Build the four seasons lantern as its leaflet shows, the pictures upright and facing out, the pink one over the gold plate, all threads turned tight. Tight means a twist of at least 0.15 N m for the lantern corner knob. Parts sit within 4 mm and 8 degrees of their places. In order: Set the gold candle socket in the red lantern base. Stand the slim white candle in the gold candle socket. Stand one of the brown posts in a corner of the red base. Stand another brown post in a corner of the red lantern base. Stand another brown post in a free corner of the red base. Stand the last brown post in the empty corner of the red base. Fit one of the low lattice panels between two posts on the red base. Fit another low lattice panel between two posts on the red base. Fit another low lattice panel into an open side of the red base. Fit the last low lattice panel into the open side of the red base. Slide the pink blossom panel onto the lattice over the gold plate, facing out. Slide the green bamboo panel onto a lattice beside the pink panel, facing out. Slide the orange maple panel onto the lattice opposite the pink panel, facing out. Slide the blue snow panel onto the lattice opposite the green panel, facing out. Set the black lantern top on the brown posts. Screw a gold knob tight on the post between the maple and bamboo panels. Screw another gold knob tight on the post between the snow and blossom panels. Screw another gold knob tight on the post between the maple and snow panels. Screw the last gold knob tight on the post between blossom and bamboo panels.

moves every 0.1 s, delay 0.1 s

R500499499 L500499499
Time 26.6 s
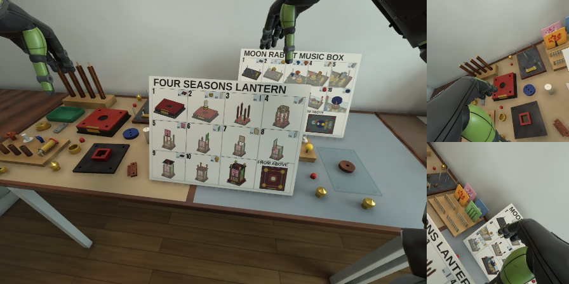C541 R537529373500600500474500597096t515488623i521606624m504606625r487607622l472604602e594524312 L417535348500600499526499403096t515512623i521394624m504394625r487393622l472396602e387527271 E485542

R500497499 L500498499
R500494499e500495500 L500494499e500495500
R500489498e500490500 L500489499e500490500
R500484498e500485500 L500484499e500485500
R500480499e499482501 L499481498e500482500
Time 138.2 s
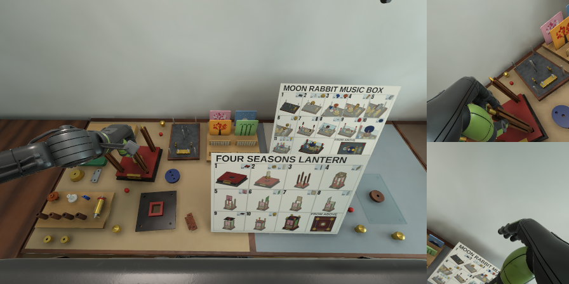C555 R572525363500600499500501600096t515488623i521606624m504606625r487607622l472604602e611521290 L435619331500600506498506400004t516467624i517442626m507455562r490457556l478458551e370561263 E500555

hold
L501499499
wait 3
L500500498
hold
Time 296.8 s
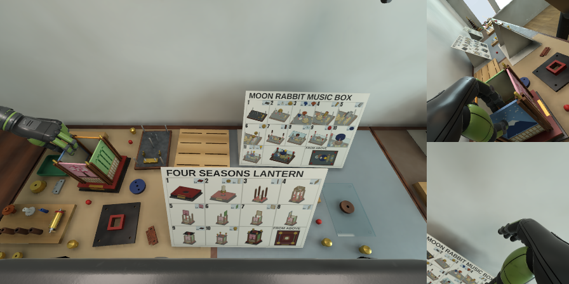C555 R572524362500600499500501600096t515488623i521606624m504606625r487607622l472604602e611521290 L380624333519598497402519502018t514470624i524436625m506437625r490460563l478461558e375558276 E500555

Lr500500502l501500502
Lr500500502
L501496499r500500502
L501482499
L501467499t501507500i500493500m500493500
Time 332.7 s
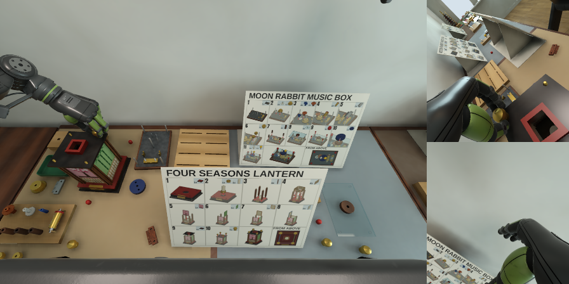C555 R572524362500600499500501600096t515488623i521606624m504606625r487607622l472604602e611521290 L405613344502600500406501535018t516470624i523438625m506437625r490458556l478458551e379549285 E500555

L500499499500552501500
L500499499501551502500t499492498i500503499m500504498
L500499499500534502500t500496499i500501499m500502499e519497520
Lt500501500i500499500m500499500
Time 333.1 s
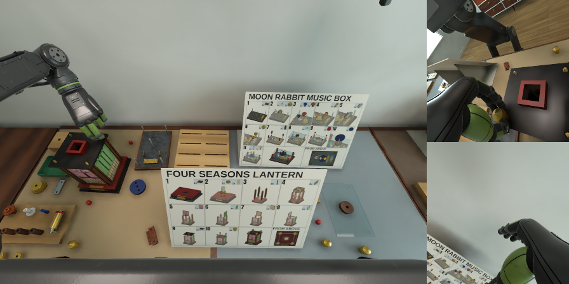C555 R572525362500600499500501600096t515488623i521606624m504606625r487607622l472604602e611522289 L405614344502600499448501585018t515470624i524437625m507436625r490457556l478458551e389549296 E500555

Lt500503500i500497500m500497500
Lt500505500i500495500m500496500
Lt500508500i500491500m500491500r500502503l500501503
L500499499500498500500t500506500i500493500m500494500r500501503
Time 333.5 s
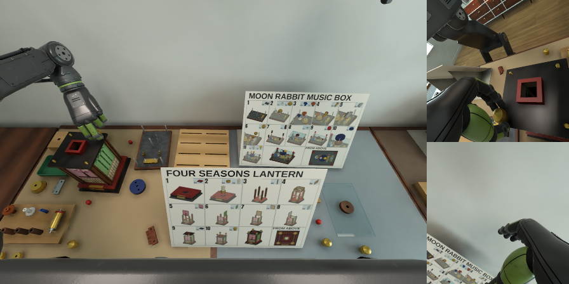C555 R572525362500600499500501600096t515488623i521606624m504606625r487607622l472604602e611521290 L405614344501600499449501586030t515476624i524431625m507431625r490458557l478459551e390548297 E500555

L501499499500482500500t500503500r500502506l501502506
L500499498500462500500r500501505l500501504
L499498498501451500500r500500504l500500503e474500471
L499498498501449500500r500500502l500500502
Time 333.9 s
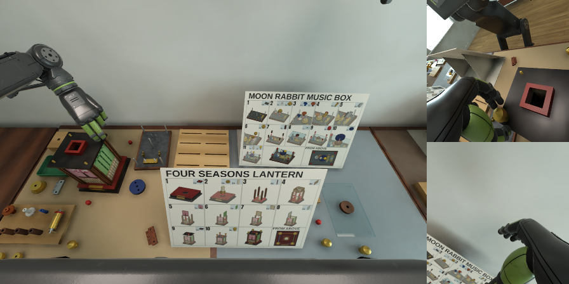C555 R572525362500600499500501600096t515488623i521606624m504606625r487607622l472604602e611521289 L405614344501600500416501555036t515479624i524428625m507428625r490459563l478460557e383549289 E500555

L500498498501449499500r500500502
L501499499501448499500l501500501e475498459
L501499500500448499500r500500502l501500501
L501498499501449499500
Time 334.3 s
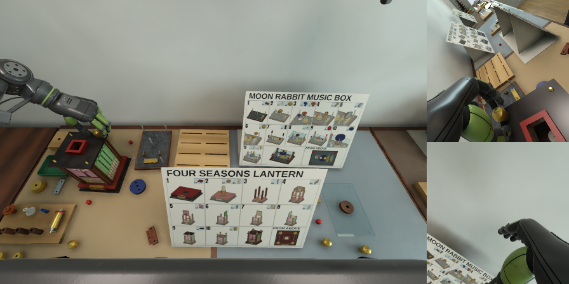C555 R572525362500600499500501600096t515488623i521606624m504606625r487607622l472604602e611521290 L405614344500600500402500482036t515479624i524427625m507428625r490459565l479460559e372548272 E500555

L501498499501452500500
L501498499501457500500
L501498499501465499500
L501498499501480499500
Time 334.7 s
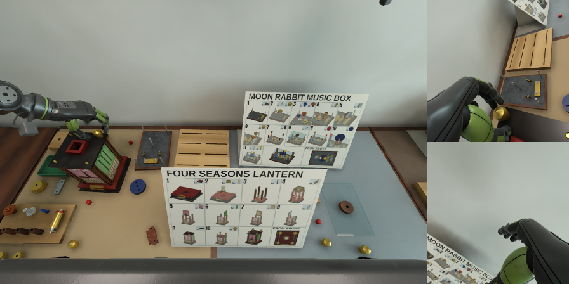C555 R572525363500600499500501600096t515488623i521606624m504606625r487607622l472604602e611522290 L405614344500600501431500428036t515479624i524427625m507428625r490459566l479461559e368548259 E500555

hold
L501499499500499500500
L501499499
hold
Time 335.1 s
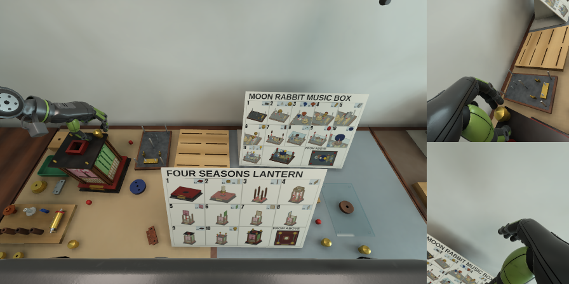C555 R572525363500600499500501600096t515488623i521606624m504606625r487607622l472604602e611522290 L405614344500600501436501423036t515479624i524427625m507428625r490459566l479461559e367548257 E500555

hold
hold
L501499498
hold
L501498499
L501498499
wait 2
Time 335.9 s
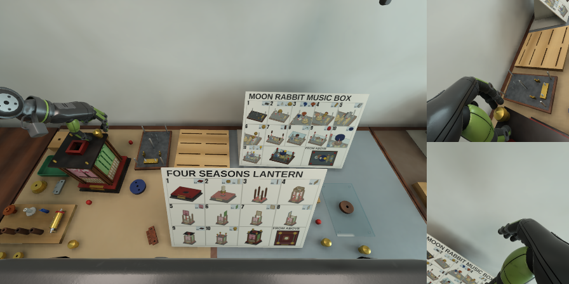C555 R572525363500600499500501600096t515488623i521606624m504606625r487607622l472604602e611522290 L405614344500600501436501423036t515479624i524427625m507428625r490459566l479461559e367548257 E500555

L501499499500490500500
L500499499500478500500
L501499498500470500500
L501499498500468500500
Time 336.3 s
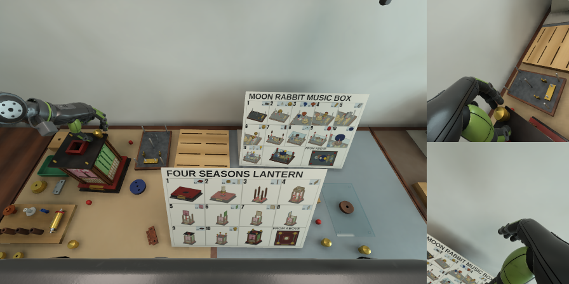C555 R572525363500600499500501600096t515488623i521606624m504606625r487607622l472604602e611522290 L405614344500600501453500412036t515479624i524427625m507428625r490459566l479461559e367548255 E500555

L501498499500467500500
L501498500500466500500
L501499500501464500500
L501499500501458500500
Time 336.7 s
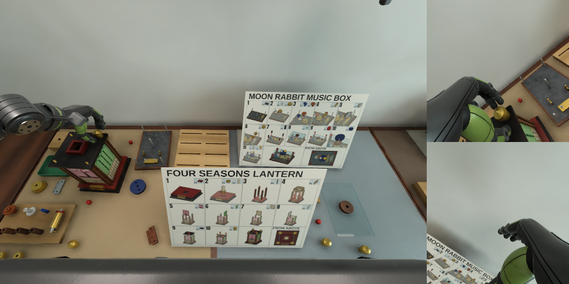C555 R572525363500600499500501600096t515488623i521606624m504606625r487607622l472604602e611522290 L405614344499600500507500400036t515479624i524427625m507428625r490459566l479461559e367548256 E500555

L500498500501452499500
L501498500501449499500e513499542
L501499500500448500500
L500498500500448500500e522498550
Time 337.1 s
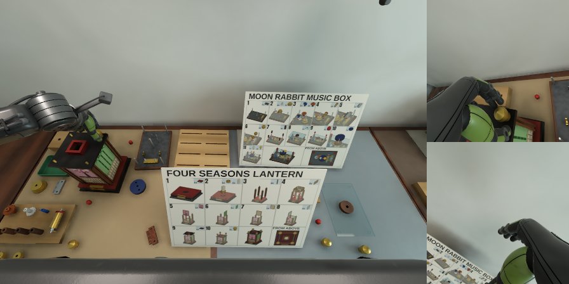C555 R572525363500600499500501600096t515488623i521606624m504606625r487607622l472604602e611522290 L405614344499600501571501430036t515479624i524427625m507428625r490459566l479461559e372548272 E500555

L500499499499448500500e524497548
L500498499499448500500
L501498499499448500500
L501500498499448499500e524504531
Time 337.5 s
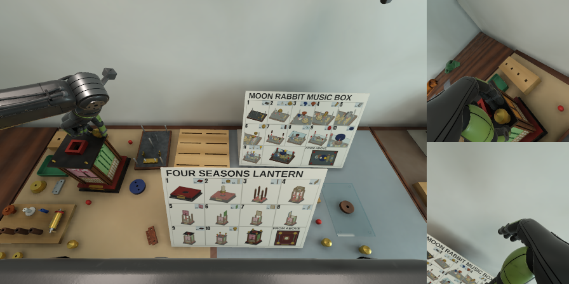C555 R572525362500600499500501600096t515488623i521606624m504606625r487607622l472604602e611521290 L404613344499600500599501489036t515479624i524427625m507428625r490459566l479461559e379547285 E500555

L500500498500448499500t500499500m500501500e524493529
L500499499500449500500t500494499i500502500m500503499r500500499l500500499e524483525
L500498499500457500500t500499500i500499500m500501500r500501500l500500501e521480520
L500498499500476500500t500496500i500502500m500502500r500500499l500501500
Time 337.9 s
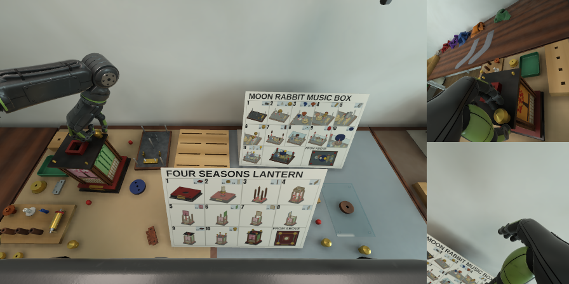C555 R572525362500600499500501600096t515488623i521606624m504606625r487607622l472604602e611521289 L405614344499600499576501565032t515476624i524428625m507430625r490460566l479461559e391543298 E500555

L500497499500493500500t500501500i500500501m500500501r500500501l500500501
Lt500496500i500503500m500502500r500500499l500500499
Lt500502500i500501500m500499500r500500501l501500500
Lm500499500
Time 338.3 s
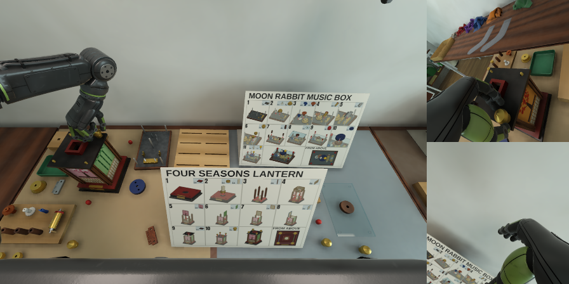C555 R572525362500600499500501600096t515488623i521606624m504606625r487607622l472604602e611521290 L405613344499600499571501570029t515474624i524430625m507430625r490460566l479461559e392542299 E500555

L500500499m500499500
L499500500
hold
hold
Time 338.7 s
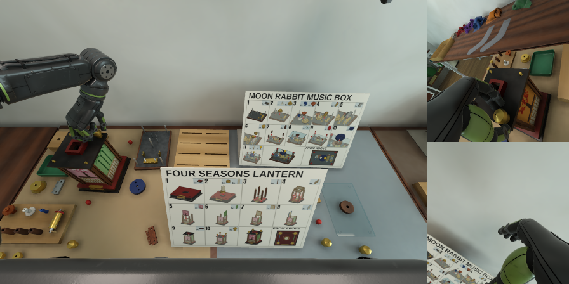C555 R572525362500600499500501600096t515488623i521606624m504606625r487607622l472604602e611521290 L404613344499600499571501570032t515477624i524430625m507429625r490460567l479461559e392542299 E500555

hold
Lt500496500i500505500m500505500
L501499498501500499500
L501499498501501499500i500505500m500505500
Lt500497500i500505500m500505500
L500499499500501500500t500497500i500505500m500505500
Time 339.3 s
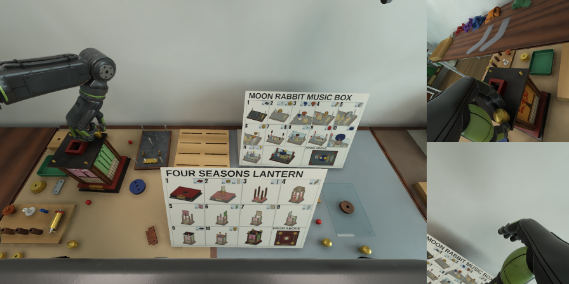C555 R572525362500600499500501600096t515488623i521606624m504606625r487607622l472604602e611521290 L405613344500600500572500569023t515473624i524435625m507435625r490460567l479461559e391542299 E500555

Lt499497500i500505500m500505500
L500499499500501500500t500499500i500501500m500501500r500500499
L500499499500504500500t500494499i499502499m500502499r500500498l500500499
L499499499500522500500t501489497i499504498m499504498r500500497l500500497
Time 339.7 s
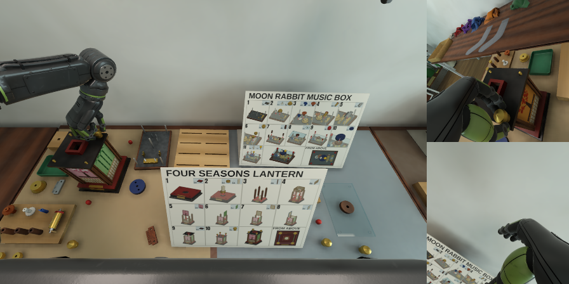C555 R572525362500600499500501600096t515488623i521606624m504606625r487607622l472604602e611521290 L405613344500600499573500568020t515473624i524438626m507438626r490460566l479461559e391542298 E500555

L499499499500540500500t501488497i499505498r500500497e490493490
L500499498500549501500t500488497i499507498m500506498r500500497l501500497
L500499498501551501500r500500497e482492479
L500499499501551500500r500500497l501499498
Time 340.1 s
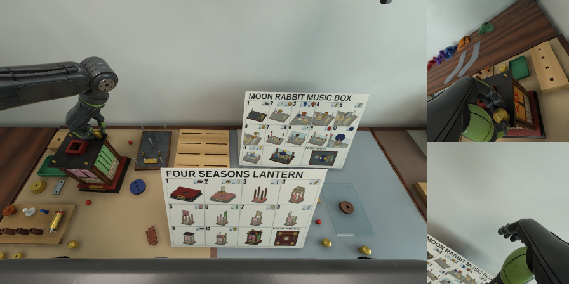C555 R572525362500600499500501600096t515488623i521606624m504606625r487607622l472604602e611521289 L404614344500600499597501526018t516471624i523438625m506438625r490460563l479461556e387540294 E500555

L500498499500551500500r500500497l500500498
L500499499500551500500e477500465
L500499499500551500500r500499497l500500498e476508459
L500499499500551500500
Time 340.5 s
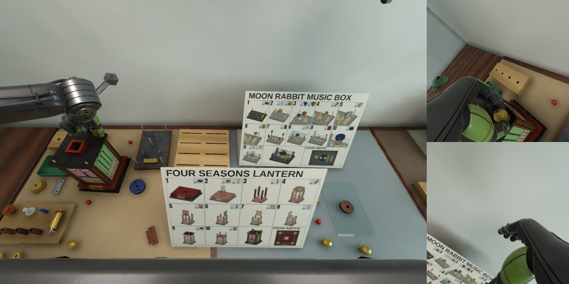C555 R572525362500600499500501600096t515488623i521606624m504606625r487607622l472604602e611521290 L405614344500600500583500444018t516472624i523438625m506439626r490460559l479461553e374540276 E500555

L500499499500551501500
L500499498501548500500t499489497r499499499l500499499
L499499499501546500500
L499499499500541500500
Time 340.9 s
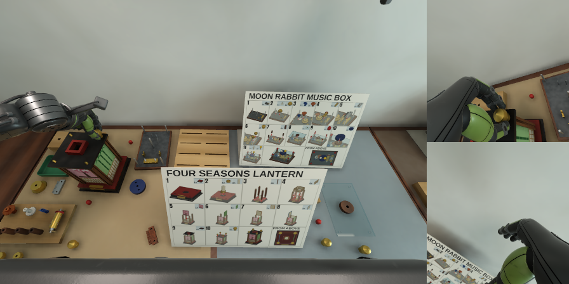C555 R572525362500600499500501600096t515488623i521606624m504606625r487607622l472604602e611521290 L405614344499600500525500403018t516472624i523439625m506439625r490459557l479460552e368545259 E500555

L499499500500536500500r500499499l500499499
L499499500500533499500
L499499499500532500500
L499499499500532500500
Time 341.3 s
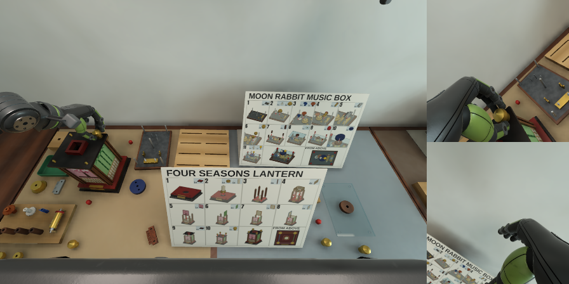C555 R572525363500600499500501600096t515488623i521606624m504606625r487607622l472604602e611521290 L405614344500600500472500404018t516472624i523439625m506439626r490458556l478459551e367545255 E500555

L500499499500532500500
L500499499500534500500
Re499501501 L501499499500537500500e505505519
L502499499501539500500
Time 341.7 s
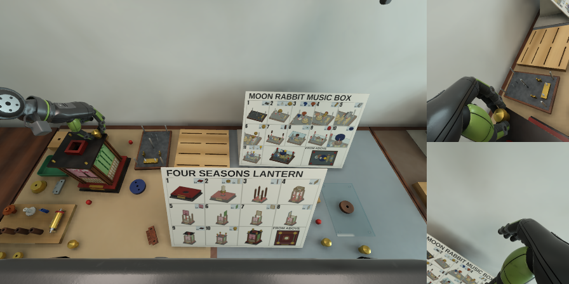C555 R572525363500600499500501600096t515488623i521606624m504606625r487607622l472604602e611521290 L405614344500600499430500429018t516472624i523439625m506439626r490458556l478459551e368546261 E500555

L502499499501543500500
L501499499500548501500
L501499499500551501500
L501499499500552500500e524502547
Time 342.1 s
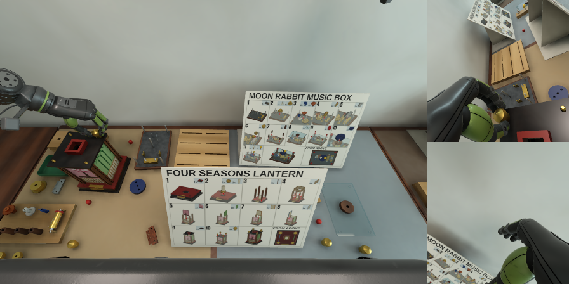C555 R572525363500600499500501600096t515488623i521606624m504606625r487607622l472604602e611521290 L405614344500600500403500477018t516472624i523439625m506439625r490458556l478459551e372547271 E500555

L501499499500552500500
L500499499500552501500e530499543
L500499498500552502500
L500499498500551502500t498490498i500505499r500499500
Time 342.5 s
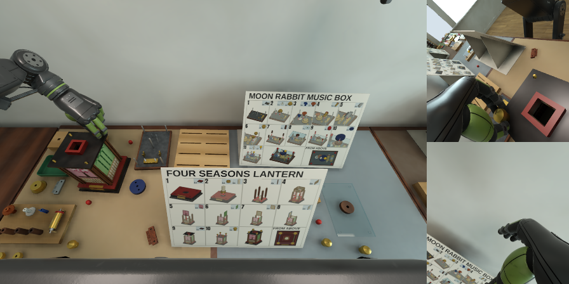C555 R572525362500600499500501600096t515488623i521606624m504606625r487607622l472604602e611521290 L405614344501600500419501558018t516472624i523439625m506439626r490458556l478459551e385548292 E500555

L500499498500536501500t499495499i500502499m500502499
L500499499500516501500t500501500i500499500m500499500r500501500
L499499499500503501500t501502500i499497500m500497500r500501500
Lt500504500i499496500m500496500
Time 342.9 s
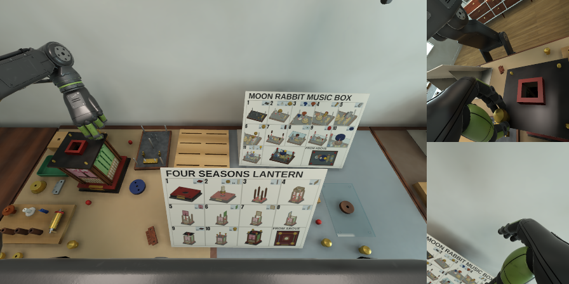C555 R572525362500600499500501600096t515488623i521606624m504606625r487607622l472604602e611521289 L405614344501600500450501587021t516473624i524437625m506437626r490458556l478459551e389548297 E500555

Lt500508500i500490500m500489500r500501502l500501502
L500499499500498501500t499505500m500491500r500501506l501502505
L500499499500484500500i500495500m500495500l500501504e495498495
L500499498501464500500i500499500
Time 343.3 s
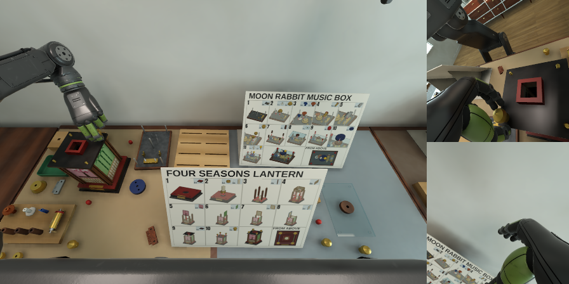C555 R572525362500600499500501600096t515488623i521606624m504606625r487607622l472604602e611521290 L405614344500600499447501585037t515479624i524428626m507427626r490459560l478460554e389548296 E500555

L500499498501452500500r500500502l500500502
L499498498500448499500r500500502e473500466
L499498498500448499500r500500502
L500498499501448499500r500500502l500500502
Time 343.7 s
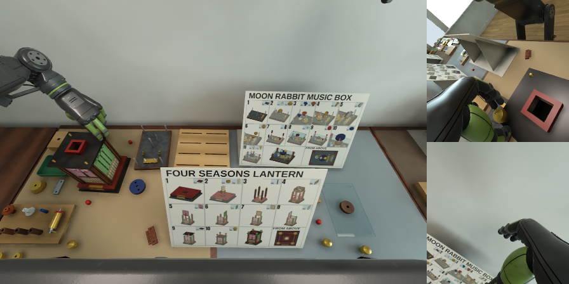C555 R572525362500600499500501600096t515488623i521606624m504606625r487607622l472604602e611521290 L405614344500600500405500531037t515479624i524428626m507427626r490459563l478460557e377548282 E500555

L501499499501448499500r500500502
L501499499501448500500e481496457
L501498499501452500500l501500501
L502498500501457499500
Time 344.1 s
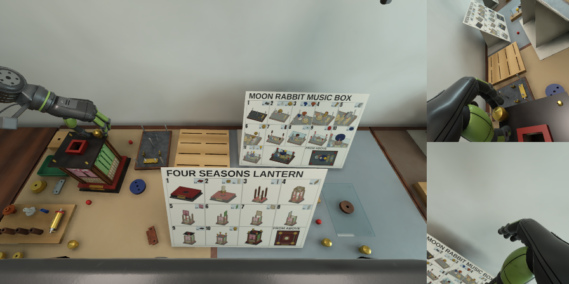C555 R572525362500600499500501600096t515488623i521606624m504606625r487607622l472604602e611522290 L405615344499600500409499457037t515479624i524428626m507427626r490459565l478460558e369547264 E500555

L502499499501463499500r500501501
L502498499501478499500
L501498499
L500499499500499500500
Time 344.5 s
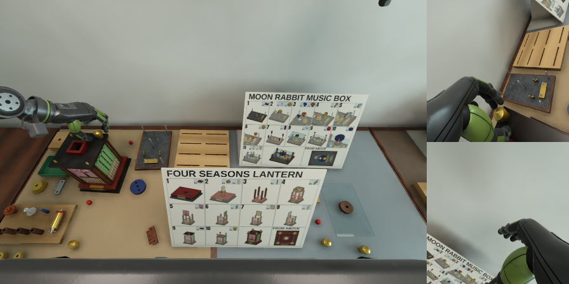C555 R572526363500600499500501600096t515488623i521606624m504606625r487607622l472604602e611522290 L405615344500600501435501424037t515479624i524428626m507427626r490460566l479460559e367547258 E500555

hold
L501499499
L501499499500497500500
L501499499500485500500
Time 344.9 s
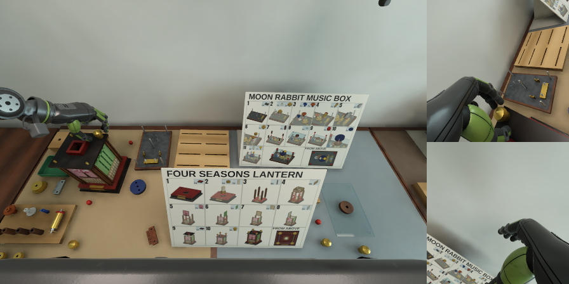C555 R572526363500600499500501600096t515488623i521606624m504606625r487607622l472604602e611522290 L405615344500600501436501423037t515479624i524428626m507427626r490460567l479460559e367547257 E500555

L500499498500474500500
L501498498500469500500
L501498499500467500500
L501498500500467500500
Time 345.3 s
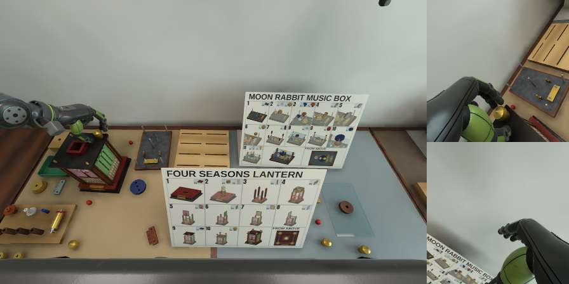C555 R572526362500600499500501600096t515488623i521606624m504606625r487607622l472604602e611522290 L405615344500600500469500405037t515479624i524428626m507427626r490460567l479460559e367548255 E500555

L501499500501467500500
L501499500501462500500
L501498500501458500500
Re498500501 L500498500500454500500e509496534
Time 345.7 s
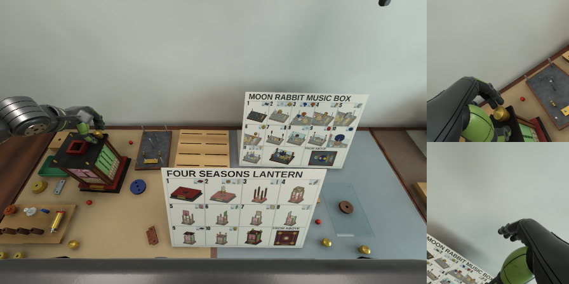C555 R572526363500600499500501600096t515488623i521606624m504606625r487607622l472604602e611522290 L405615344499600500521500402037t515479624i524428626m507427626r490460567l479460559e368548260 E500555

L500498500500450499500
L500498500500449500500
L501499499500448500500e522499547
L501500499500448500500
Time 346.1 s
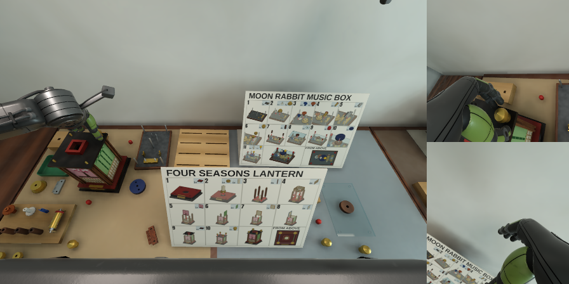C555 R572525363500600499500501600096t515488623i521606624m504606625r487607622l472604602e611521290 L405614344500600501575501433037t515479624i524428626m507427626r490460567l479460559e373546273 E500555

L500499499499448500500e525502541
L500500498499448499500
L501499498500448499500e524503531
L501499498499449500500t500497499i500502499m500502499r500500499e525494527
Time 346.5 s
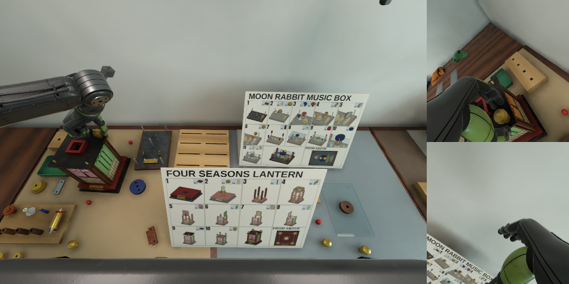C555 R572525362500600499500501600096t515488623i521606624m504606625r487607622l472604602e611521289 L404614344499600500599501513037t515479624i524428626m507427626r490460567l479460559e385548292 E500555

L500498499499449500500t500492499i500504499m500504499r500499498l500500499e524485524
L500498500500460500500t500498500i500501500m500502500r500500499l500500501e520484519
L500498500501480500500t500496499i500502500m500502499r500500499l500500499
L500498499t500502501i500499501m500499501r500500501l500500501
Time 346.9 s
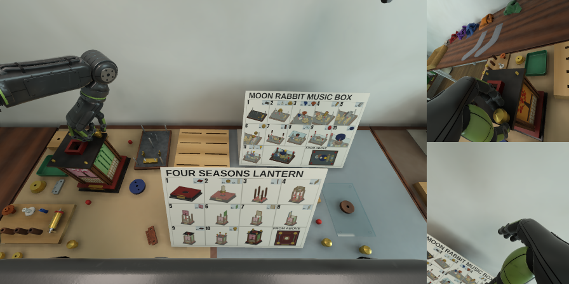C555 R572525362500600499500501600096t515488623i521606624m504606625r487607622l472604602e611521289 L405614344499600499572501569030t515475624i524430625m507430625r490460565l479461559e392542299 E500555

Lm500499500
hold
Lt500501500
Lt500494500i500506500m500505500
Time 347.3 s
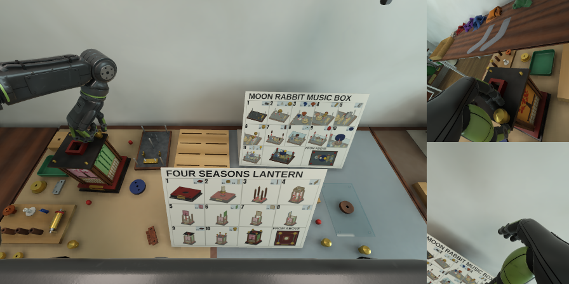C555 R572525362500600499500501600096t515488623i521606624m504606625r487607622l472604602e611521290 L405614344499600500571501570032t515476625i524429626m507429625r490460566l478460560e392543299 E500555

L500499499499501500500
L499499499499502499500i500507499
L499499499t500495500i500507500m500505501
L500499499500501500500t500500499i500506500m500505500
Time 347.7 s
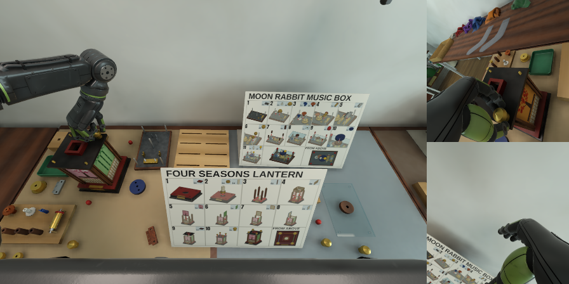C555 R572525362500600499500501600096t515488623i521606624m504606625r487607622l472604602e611521289 L404614344500600499572501569020t515471625i524437626m507435625r490460566l478460560e391543299 E500555

L500499499i500500499m500505500
L500499499500501500500t500494499i499502499m500501499
Lt501488498i499503499m500501499r500500498l501500498
L500498499500504500500t501486497i499505499m500503498r500500497
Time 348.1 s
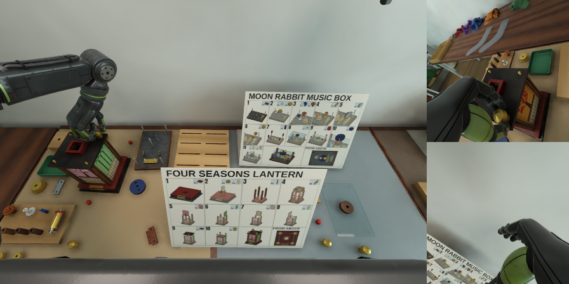C555 R572525362500600499500501600096t515488623i521606624m504606625r487607622l472604602e611521289 L404614344500600498573501568019t515471625i524438626m507436626r490460566l479460559e392543299 E500555

L500499499500522500500t501490498r500500497l501500497
L500499499501541500500r500500497e489490488
L500498498501549501500r500500497l500500498
L500498498500551501500t500490497i499506498r500500497l500500498
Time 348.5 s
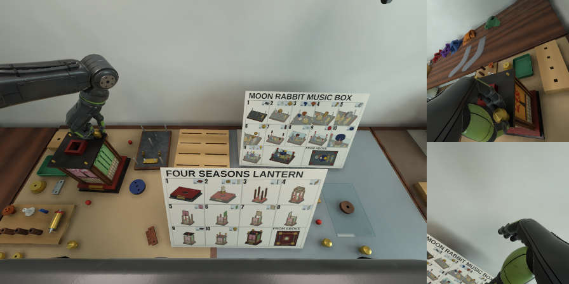C555 R572524362500600499500501600096t515488623i521606624m504606625r487607622l472604602e610521289 L404613344499600499597501525018t516470625i524438626m507437625r490460562l479460556e387539294 E500555

L499499499500551500500t500488497m499505498r500500497l500500498
L499499499500551500500t500487496i499507498r500500497l500499498e477496469
L500499499500551500500l500499498
L501499499500551500500r500499498l500499498e473510456
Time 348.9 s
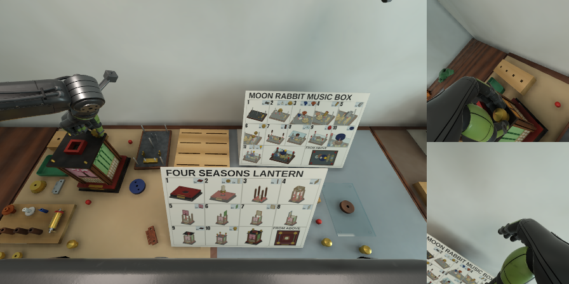C555 R572524362500600499500501600096t515488623i521606624m504606625r487607622l472604602e611521290 L405614344499600499587500451018t515470624i524438626m506437625r491460558l479460553e377538281 E500555

L500499498500551500500l500499498
L499498498501550501500
L499498499501548500500r499499499l500499499
L499499500500546500500
